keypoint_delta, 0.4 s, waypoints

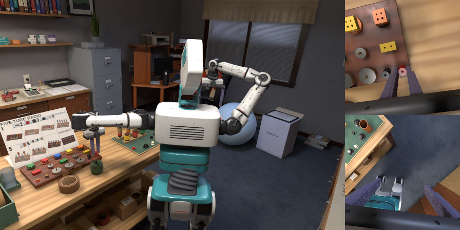R 268 478 1415, 0 100 0, 100 0 -5, 128. L -470 827 1331, 0 100 0, 69 0 72, 23. Base. Camera 884, 2 37 93, 100 -5 0

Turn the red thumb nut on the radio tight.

R500500499 L500499500507499481494499518 B500500500
